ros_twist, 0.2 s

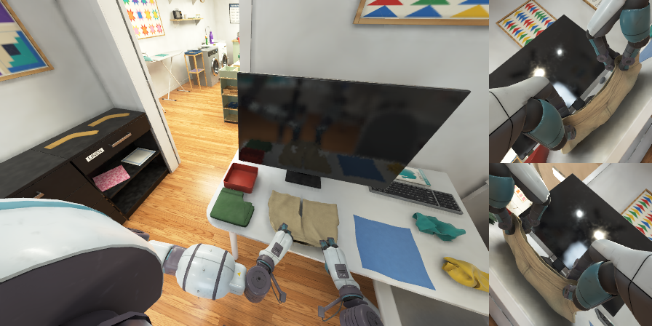R 483 -162 352, 70 9 -71, 62 42 66, 0, tips 27 56 151, 31 74 157, 6 61 151. L 461 19 348, 69 9 -72, -71 27 -65, 0, tips 20 -52 151, 25 -71 155, 6 -67 153. Base. Head 25 43. Camera 104 34 1080, 66 31 -68, 43 -90 0

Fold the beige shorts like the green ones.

right_twist: {linear: {x: -0.064, y: -0.005, z: -0.085}, angular: {x: 0.03, y: -0.27, z: -0.03}}
right_gripper: {position: 0.000}
right_thumb: {thumb_x: 0.000, thumb_y: 0.000, thumb_z: 0.000}
right_index: {index_x: 0.000, index_y: 0.000, index_z: 0.000}
right_middle: {middle_x: 0.000, middle_y: 0.000, middle_z: 0.000}
left_twist: {linear: {x: -0.062, y: -0.007, z: -0.081}, angular: {x: 0.02, y: -0.27, z: 0.00}}
left_gripper: {position: 0.000}
left_thumb: {thumb_x: 0.000, thumb_y: 0.000, thumb_z: 0.000}
left_index: {index_x: 0.000, index_y: 0.000, index_z: 0.000}
left_middle: {middle_x: 0.000, middle_y: 0.000, middle_z: 0.000}
cmd_vel: {linear: {x: 0.000, y: 0.000}, angular: {z: 0.00}}
head: {pan: 0.00, tilt: 0.00}
